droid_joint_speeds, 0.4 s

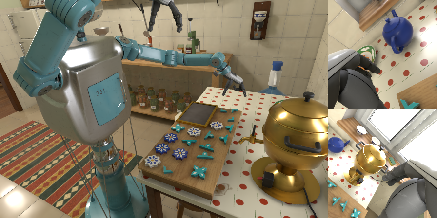R joints 138 -3 -77 75 -88 104 -101, 402 78 603, 0 0 -100, 100 0 0, 96, tips 15 -12 123, 21 106 124, 4 106 125. L joints 58 51 -43 65 53 -58 16, 617 476 189, 0 -1 -100, -98 -18 0, 72, tips 15 12 123, 15 -105 124, 6 -43 74. Torso joints 339. Base. Camera 750 -607 694, -42 77 -48, 89 45 -8

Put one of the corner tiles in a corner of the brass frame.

[0.00, 0.00, 0.00, 0.00, 0.00, 0.00, 0.00, 0.00, 0.000, 0.000, 0.000, 0.000, 0.000, 0.000, 0.000, 0.000, 0.000, -0.03, -0.02, 0.00, -0.03, -0.01, 0.05, -0.01, 0.45, 0.000, -0.030, 0.003, -0.001, 0.045, 0.003, 0.000, 0.000, 0.000, 0.000, 0.000, 0.000, 0.000]
